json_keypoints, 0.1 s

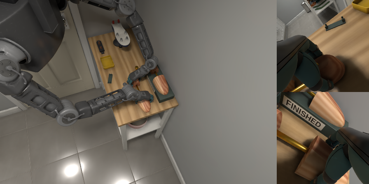R 516 48 21, 0 0 -100, 84 55 0, 79, tips 14 0 124, 20 94 125, 4 93 126, -13 91 121. L 427 178 32, 0 1 -100, 86 50 0, 47, tips 16 -12 124, 21 -73 125, 5 -75 125, -12 -74 121. Base. Camera 558 -513 1108, -7 49 -87, 98 21 4
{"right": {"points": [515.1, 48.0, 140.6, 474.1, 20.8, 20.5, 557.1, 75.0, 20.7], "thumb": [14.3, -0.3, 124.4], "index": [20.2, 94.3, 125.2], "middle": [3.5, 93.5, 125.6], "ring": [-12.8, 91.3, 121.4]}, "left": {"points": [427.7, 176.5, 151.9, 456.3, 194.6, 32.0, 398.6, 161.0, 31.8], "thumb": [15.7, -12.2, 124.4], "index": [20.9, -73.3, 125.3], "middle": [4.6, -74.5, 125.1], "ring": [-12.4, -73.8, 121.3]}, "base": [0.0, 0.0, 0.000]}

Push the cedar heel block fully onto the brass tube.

{"right": {"points": [515.7, 49.7, 141.2, 480.0, 26.9, 21.2, 550.4, 73.0, 21.1], "thumb": [15.9, 31.8, 122.5], "index": [20.6, 75.2, 126.0], "middle": [4.7, 83.5, 124.7], "ring": [-12.5, 86.9, 121.7]}, "left": {"points": [431.5, 170.9, 151.8, 454.1, 185.1, 32.0, 409.1, 158.7, 31.7], "thumb": [15.5, -35.4, 120.5], "index": [20.9, -59.9, 122.4], "middle": [4.0, -67.0, 123.1], "ring": [-12.3, -70.5, 120.8]}, "base": [-0.1, -0.1, 0.000]}
